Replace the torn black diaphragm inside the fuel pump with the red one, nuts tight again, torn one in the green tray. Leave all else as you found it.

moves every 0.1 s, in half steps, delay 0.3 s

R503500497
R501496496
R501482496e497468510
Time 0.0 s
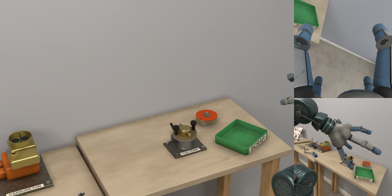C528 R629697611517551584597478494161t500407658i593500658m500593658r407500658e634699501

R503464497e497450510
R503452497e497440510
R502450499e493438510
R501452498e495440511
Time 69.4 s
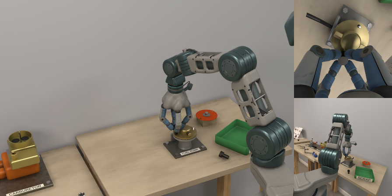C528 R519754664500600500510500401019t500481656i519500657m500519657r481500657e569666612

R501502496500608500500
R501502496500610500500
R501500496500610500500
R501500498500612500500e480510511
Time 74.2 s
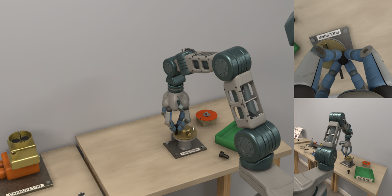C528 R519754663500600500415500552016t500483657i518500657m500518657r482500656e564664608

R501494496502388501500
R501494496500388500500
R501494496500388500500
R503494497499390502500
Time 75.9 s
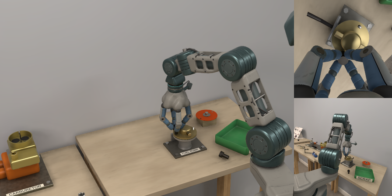C528 R519754664500600500513500401016t500483657i518500657m500518657r482500656e569666612

R502498494500572500500t500493499i506500499m500506499r494500499
R504502495500596500500t500493500i507500499m500506499r493500500
R503504497500608500500i505500500m500504500r496500500
R503502497500610500500r498500501e482510512
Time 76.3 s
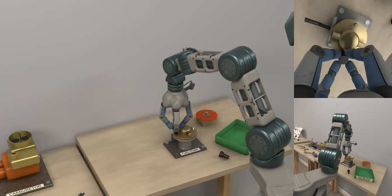C528 R519753664500600500495500400023t500480657i521500658m500522658r479500657e568666612

R501502496500610500500
R503502497500612500500i500500501
R501502496500612500500
R499500496500610500500i499500500
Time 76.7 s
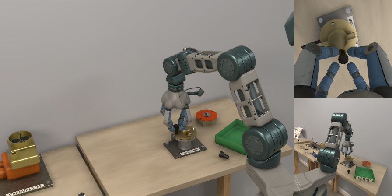C528 R519753664500600500430500429035t500473657i527500657m500527657r474500657e567665610

R501500496500610500500
R503502497500610500500
R503502497500610500500
R503500497500612500500
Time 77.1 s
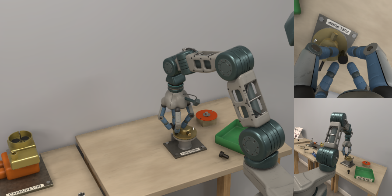C528 R519753664500600500400500502035t500473657i527500658m500527657r473500658e566664609

R501500498500612500500
R501500498500610500500
R501502496500610500500
R503502497500610500500
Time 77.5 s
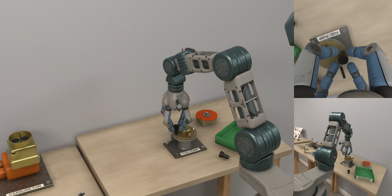C528 R519753663500600500432500573035t500473657i527500658m500527657r473500658e563664608

R501500496500610500500
R501500496500610500500
R501500496502612501500
R502502499502612499500
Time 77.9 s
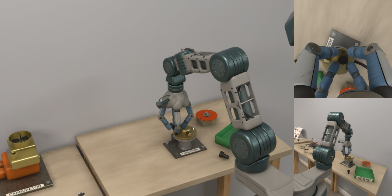C528 R519754663500600500505500600035t500473657i527500658m500527657r473500658e560664606

R503502497500610500500
R503502497500610500500
R503500497500610500500
R501500496500608500500t500504500i495500500m500496500r505500500
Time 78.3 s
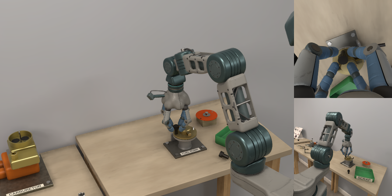C528 R519754664500600500576500566035t500473657i527500658m500527657r473500658e558664604

R501502498500594500500
R501502498500574500500t500504500i495500500m500496500r506500500
R503502497500550500500t500504500i495500500m500496500r506500500
R501500496500528500500t500504500i495500500m500496500r506500500
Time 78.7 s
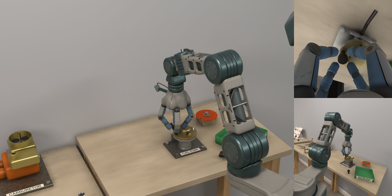C528 R519754663500600500600500492034t500474657i526500658m500526657r474500658e555664602

R503500497502504501500t500504500i495500500m500496500r503500500
R502500499502484499500t500499500i500500499m500495500r500500499
R503500497500458500500t500501499i497500498m500499499r504500498
R501500496500434500500t500513493i479500489m500482490r523500488
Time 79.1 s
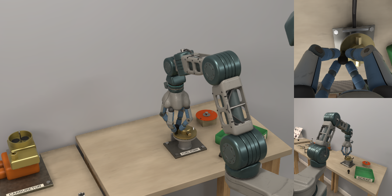C528 R519754663500600499589500454023t500479657i520500658m500521657r480500658e554664602

R502500499500414500500t500524486i463500475m500466476r538500475e503508526
R501498498500402500500t500531480i454500463m500457465r546500462
R501498498500396500500t500529481r545500463
R501496498500396500500m500459467
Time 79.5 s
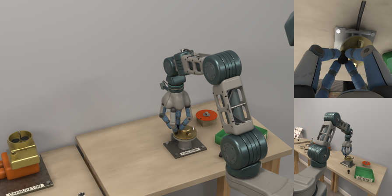C528 R519754663500600500598500479020t500480657i519500657m500519657r482500658e555664602

R501496496499396502500
R501496496499396502500
R501496496499396502500
R501494496500396500500
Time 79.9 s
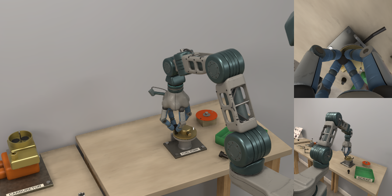C528 R519754663501600500587500550017t500482656i518500657m500517656r483500657e557664604

R501494496500394500500
R501494496500394500500
R501494496499396502500
R503494497499400502500
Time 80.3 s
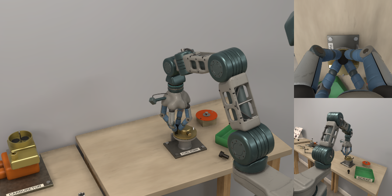C528 R519754664500600500529500596017t500482656i518500657m500517656r483500657e560664606

R503494497500422500500
R501492496500450500500
R501492496500476500500
hold
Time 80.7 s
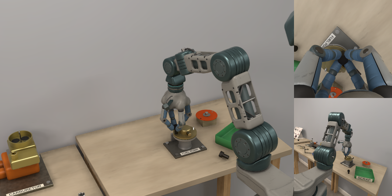C528 R519754664500600500456500590017t500482656i518500657m500517656r483500657e562664607

hold
R501492496500476500500
R503492497500450500500r545500462
R503492497499426502500
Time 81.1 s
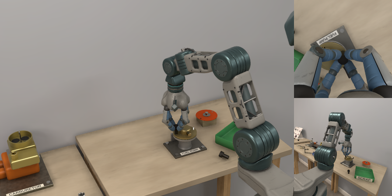C528 R519754664501600500436501577017t500482656i518500657m500517656r483500657e562664608

R503492497499408502500
R503494497502398501500
R503494497502398501500
R503492497500398500500
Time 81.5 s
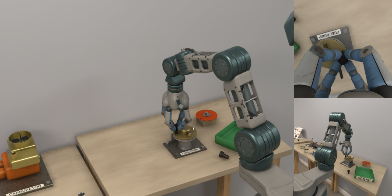C528 R519754664500600500415501553017t500482656i518500657m500517656r483500657e563664608

R503492497500398500500
R504498495500398500500
R502504494500396500500
R501502496500396500500
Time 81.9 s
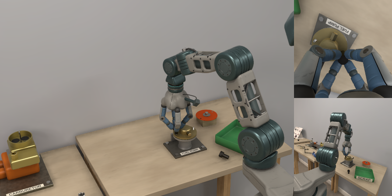C528 R519753664500600500402500483017t500482656i518500657m500517656r483500657e566664609

R503500497500398500500
R503500497500398500500
R503502497500402500500
R501502496500422500500i455501463m500460469
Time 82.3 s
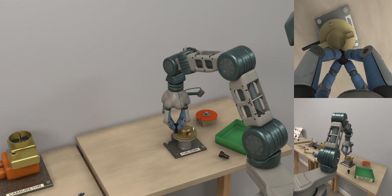C528 R519753664500600500440500420017t500482656i518500657m500517656r483500657e568665611

R501500496500448500500
R501500496502474501500
hold
hold
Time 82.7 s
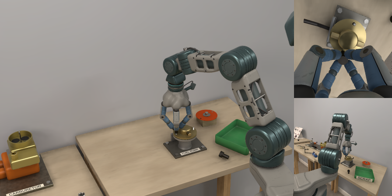C528 R519753664500600500502500400017t500482656i518500657m500517656r483500657e569666612

Rt500528482i455501463r546501461
hold
hold
hold
hold
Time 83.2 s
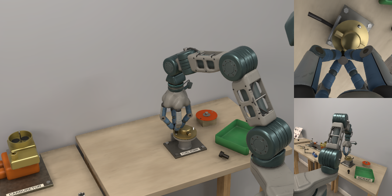C528 R519753663500600500514500401017t500482656i518500657m500517656r483500657e569666612

hold
R501496496t500524486i460501470m500466476r541501468
R501490496500502500500t500520489i465501475m500471481r536501474
R497482495500508500500t500517491i468501479m500474485r533501478
R490476493500518500500t500516492i470501481m500477487r531501480
R475476485500540500500t500514493i472501483m500479488r529501482
R459484478500564500500i473501484m500480489r528501483
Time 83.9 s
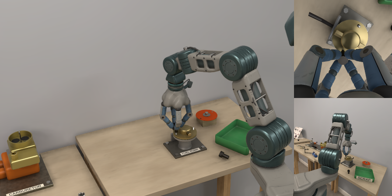C528 R519751663500600500512500401017t500482656i518500657m500518656r483500657e569666611

R446502472500586500500t500513494i474501485m500481490r527501484
R438522470500598500500t500512494i475501485r526501484
R438540470500604500500i475502486m500482491r526502485
R440552470500604500500i476502486r525502485e432532514
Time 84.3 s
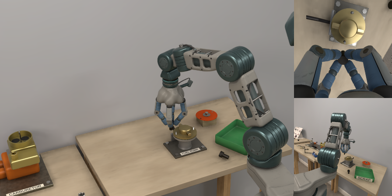C528 R512747661500600500478500403018t500482656i518500657m500518657r482500657e566665610

R451564476500602500500t500512495i476502486m500483491r525502485
R466570482500600500500i476502486r525502485
R481570486500588500500t500511495i476502486r525502485
R492564491500570500500i476502486r525502485
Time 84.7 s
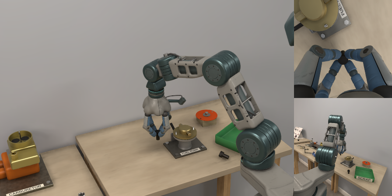C528 R499756655500600500418500443018t500482656i518500657m500518657r482500657e555668609

R501550496502544501500i476502486r525502485
R503532497501524502500i477502487r525502486
R503518497i477502487r524502486
R503508497i477502487m500484492r524502486
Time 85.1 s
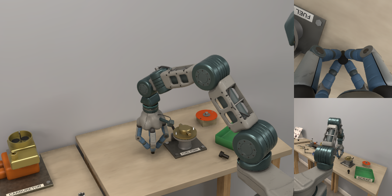C528 R495770653501600500400501497018t500481657i518500657m500518657r482500657e547672610

R502506499i477502487r525502486
Ri477502487r525502486
Ri477502487r525502486
Ri477502487r525502486
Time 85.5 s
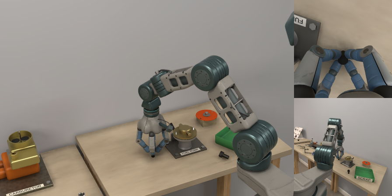C528 R495773653500600500400500504018t500482657i518500657m500518657r482500658e546673611

Ri477502487r525502486
Rt500506497i488501494m500492496r513501493
Rt500501500i500500499m500499500r500500499
Rt500498500i502500500m500502500r498500500
Rt500496500i504500500m500504500r496500500
Rt500489500i511500500m500511500r488500500
Rt500477500i523500499m500522500r477500500
Rt500483501i518500500m500518501r481500500
Ri511500500m500512500r489500500
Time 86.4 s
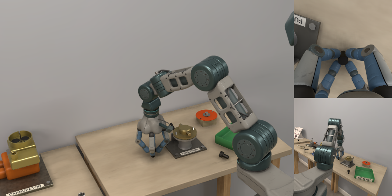C528 R495774653500600500400500504025t500478657i522500658m500521657r479500658e546673611

Rm500504500
hold
hold
hold
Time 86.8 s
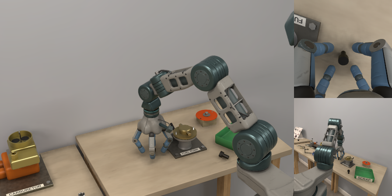C528 R495774653500600500400500504062t500459658i541500657m500540658r460500658e546673611

R501494496
R501488496
R503476497500506500500
R502464499500516500500
R502454499500536500500
R503450497500560500500
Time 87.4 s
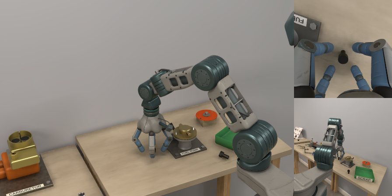C528 R495772653500600500400500504063t500459658i541500657m500541658r460500658e546673611

R512450501500580500500
R527452508500592500500
R546458515500598500500
R562464522500600500500
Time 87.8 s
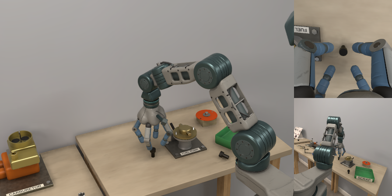C528 R495762653500600500407500536063t500459658i541500657m500541658r460500658e548670608

R575472530498600499500
R584480534498600499500
R586488533501596498500
R585496530501590498500
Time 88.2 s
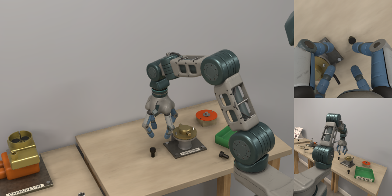C528 R505754658500600500453499588063t500459658i541500657m500541658r460500658e554666605

R570500526500574500500
R551502519500552500500
R529500508500530500500
hold
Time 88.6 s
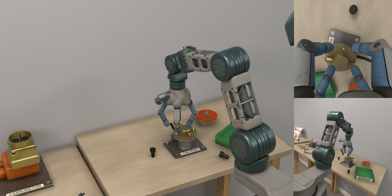C528 R522751665500600500518500598063t500459658i541500657m500541658r460500658e561663605

R502500499
hold
hold
R503508497
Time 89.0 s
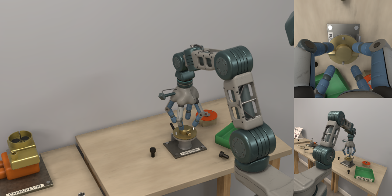C528 R527751667500600500537500593063t500459658i541500657m500541658r460500658e564662606

R503516497
R502524499
R501530496
R501530496
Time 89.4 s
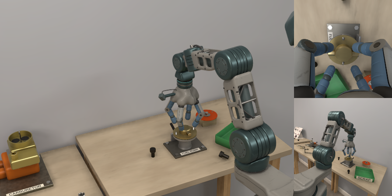C528 R528752667500600500536500593063t500459658i541500657m500541658r460500658e564663606

R501526496
R502516499
R503510497
hold
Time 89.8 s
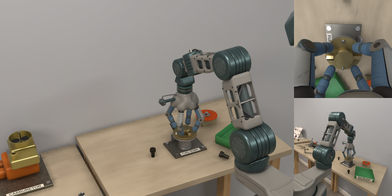C528 R527758667500600500536500593063t500459658i541500657m500541658r460500658e563663608

hold
hold
Rt500506500i495500500m500495500r506500500
hold
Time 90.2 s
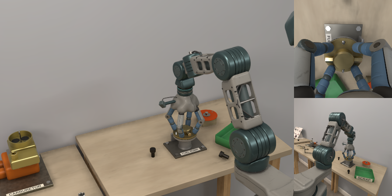C528 R528760667500600500536500593063t500459658i541500657m500541658r460500658e563664608

Rt500506500i495500500m500495500r506500500
Rt500506500i495500500m500495500r506500500
Rt500506500i495500500m500495500r506500500
Rt500506500i495500500m500495500r506500500
Rt500506500i495500500m500495500r501500500
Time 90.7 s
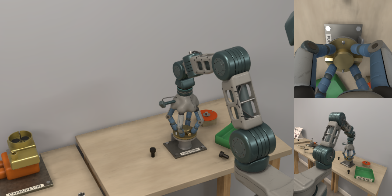C528 R528760667500600500536500593051t500466658i536500657m500536657r466500658e563664608

Rt500502499i499500499m500498499r502500499
Rt500507497i491500497m500490496r511500496
Rt500512494i483500493m500481492r520500492
Rt500515493i479500491m500478490r523500490
Rt500515493i478500490m500476490r524500489
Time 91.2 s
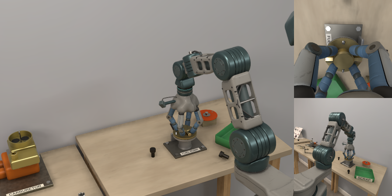C528 R528760667500600500536500593044t500470658i532500658m500533658r469500658e563664608

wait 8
R501496498
R501492498
R501482498
R501476496
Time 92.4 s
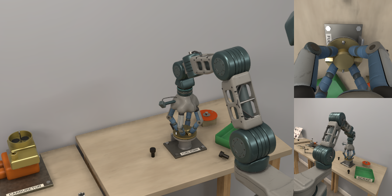C528 R528760667500600500536500593041t500472657i530500657m500531657r471500657e563664608

R499470487
R495470474
R487476444
R479486419
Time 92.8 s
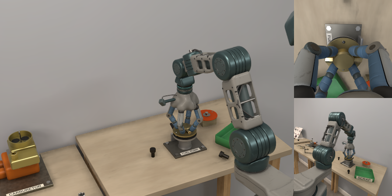C528 R528757667500600500536500593041t500472657i530500657m500531657r471500657e563663607

R476492402e496488455
R474500395
R476516402
R478536410
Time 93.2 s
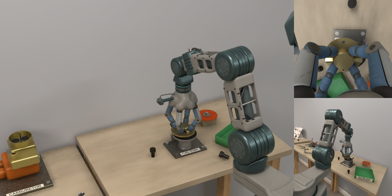C528 R525752658500600500536500593041t500472657i530500657m500531657r471500657e564660599

R482560431
R490578449
R496582470
R498572485
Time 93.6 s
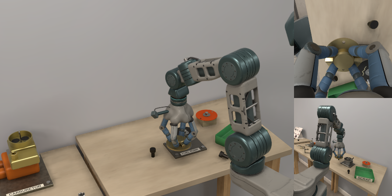C528 R519756637500600500536500593041t500472657i530500657m500531657r471500657e565658587

R502552494
R503534497
R503520497
R503510497
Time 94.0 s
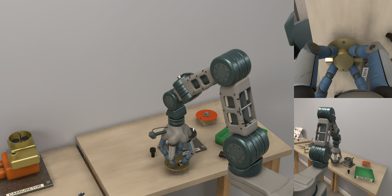C528 R517772631500600500536500593041t500472657i530500657m500531657r471500657e559659590

hold
R502502499
hold
hold
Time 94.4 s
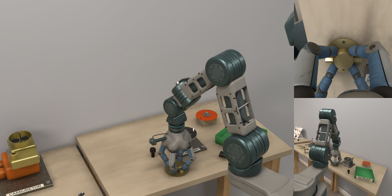C528 R517777630500600500536500593041t500472657i530500657m500531657r471500657e556660592

hold
Rt500507497i489500496m500488495r512500495
Rt500499500i501500500m500499500r499500500
Rt500498500i502500500m500502500r498500500
Rt500496500i504500500m500504500r496500500
Rt500494500i506500500m500506500r493500500
Rt500494500i506500500m500507500r493500500
Ri502500500m500506500r493500500
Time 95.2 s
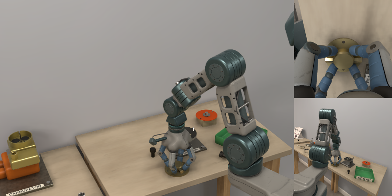C528 R518777631500600500536500593044t500470657i532500657m500533657r469500657e556660593

Rm500505500r495500500
hold
hold
R501496496t500502500i497500500m500498500r502500500
